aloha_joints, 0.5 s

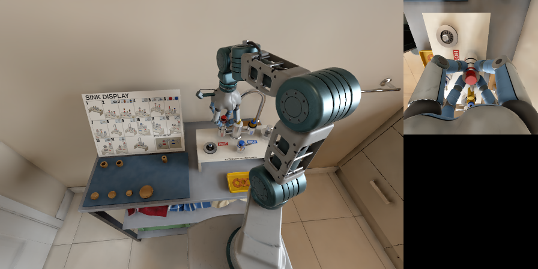R joints 25 -43 -1 109 1 72 62, 511 24 212, 0 0 -100, 70 -71 1, 27, tips 0 -22 156, 22 0 157, 0 24 156, -23 0 156. Torso joints 575. Base. Head -5 50. Camera 17 157 722, 64 -6 -77, -9 -100 0
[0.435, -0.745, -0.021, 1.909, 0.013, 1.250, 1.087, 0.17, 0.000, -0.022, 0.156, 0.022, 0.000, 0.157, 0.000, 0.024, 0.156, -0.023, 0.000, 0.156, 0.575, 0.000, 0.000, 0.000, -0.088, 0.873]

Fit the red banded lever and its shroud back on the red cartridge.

[0.435, -0.740, -0.020, 1.901, 0.003, 1.259, 1.090, 0.24, 0.000, -0.030, 0.156, 0.031, 0.000, 0.157, 0.000, 0.032, 0.157, -0.032, 0.000, 0.157, 0.575, 0.000, 0.000, 0.000, -0.087, 0.873]
